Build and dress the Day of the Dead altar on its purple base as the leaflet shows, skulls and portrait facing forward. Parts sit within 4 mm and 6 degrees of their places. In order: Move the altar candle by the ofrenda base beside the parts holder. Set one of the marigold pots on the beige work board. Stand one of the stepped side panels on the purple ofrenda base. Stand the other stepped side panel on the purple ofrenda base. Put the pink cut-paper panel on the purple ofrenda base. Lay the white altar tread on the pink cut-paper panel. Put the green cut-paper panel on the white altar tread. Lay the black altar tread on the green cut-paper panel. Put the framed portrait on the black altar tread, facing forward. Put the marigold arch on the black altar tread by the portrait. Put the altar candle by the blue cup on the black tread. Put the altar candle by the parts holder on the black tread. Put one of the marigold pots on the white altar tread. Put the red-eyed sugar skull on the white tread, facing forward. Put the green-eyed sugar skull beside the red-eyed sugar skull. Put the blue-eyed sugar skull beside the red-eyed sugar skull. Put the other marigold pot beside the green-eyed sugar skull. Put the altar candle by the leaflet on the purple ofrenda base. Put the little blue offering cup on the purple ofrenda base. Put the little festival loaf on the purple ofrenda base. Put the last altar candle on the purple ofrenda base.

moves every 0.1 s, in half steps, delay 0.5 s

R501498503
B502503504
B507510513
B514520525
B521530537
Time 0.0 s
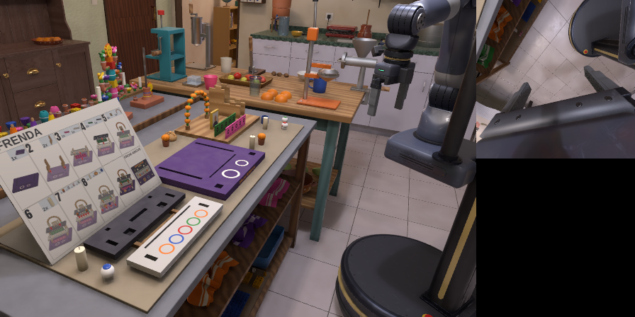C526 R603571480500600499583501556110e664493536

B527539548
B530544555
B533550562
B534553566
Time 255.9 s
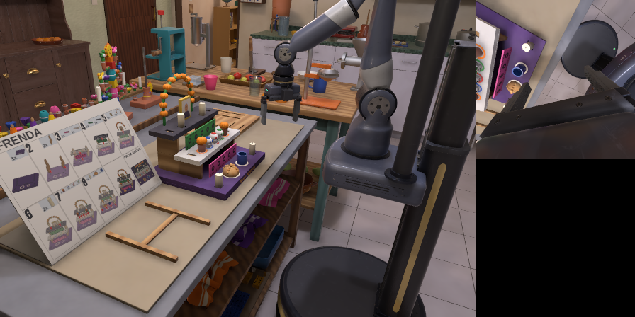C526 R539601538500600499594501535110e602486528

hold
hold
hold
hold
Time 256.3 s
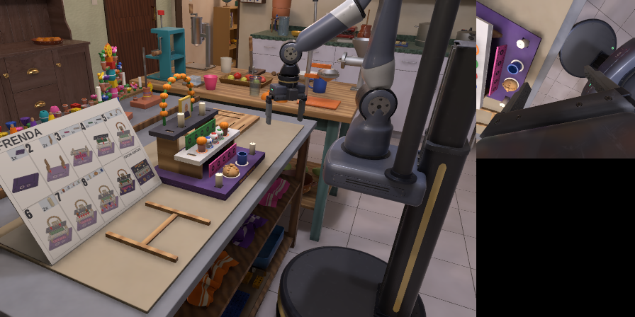C526 R542601536500600499594501535110e604486528

hold
hold
hold
hold
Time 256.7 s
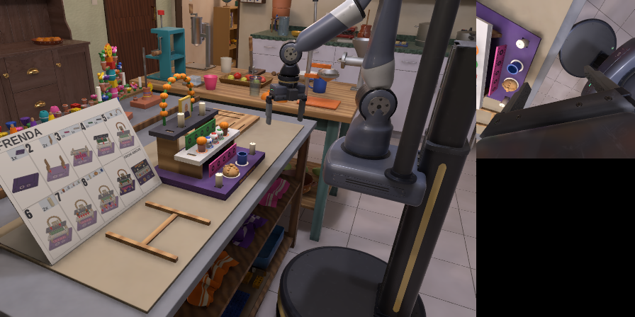C526 R542601536500600499594501535110e604486528

hold
hold
hold
hold
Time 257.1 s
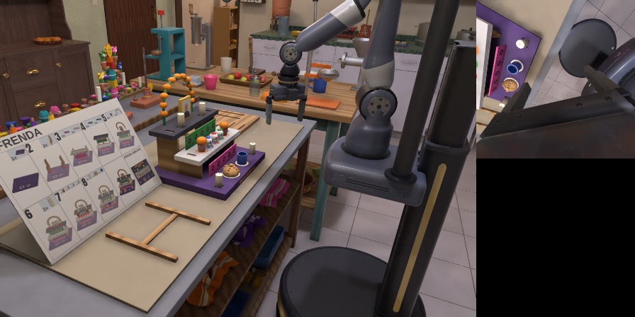C526 R542601536500600499594501535110e604486528

done
